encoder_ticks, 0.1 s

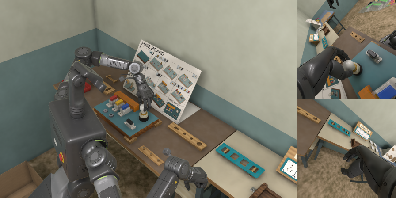R joints 122 103 -97 129 81 -75 27, 360 -416 172, 0 0 -100, 100 0 0, 28, tips 15 25 125, 24 68 125, 7 68 125, -10 41 66, -21 39 59. L joints 112 57 -105 105 125 -59 -49, 443 180 131, 0 0 -100, -6 100 0, 35, tips 16 -21 124, 24 -71 125, 6 -72 125, -10 -41 58, -21 -40 53. Torso joints 222. Base. Camera -205 -1044 1272, 38 69 -62, 88 -48 1
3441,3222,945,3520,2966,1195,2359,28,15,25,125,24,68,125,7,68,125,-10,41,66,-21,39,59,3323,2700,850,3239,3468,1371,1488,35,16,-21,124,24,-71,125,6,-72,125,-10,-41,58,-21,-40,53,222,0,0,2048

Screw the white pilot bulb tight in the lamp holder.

3443,3221,948,3519,2969,1192,2359,28,15,25,125,24,68,126,7,68,125,-10,41,66,-21,39,59,3275,2608,894,3103,3570,1168,1162,20,16,-37,121,23,-63,124,6,-65,123,-11,-42,57,-21,-40,53,221,0,0,2048
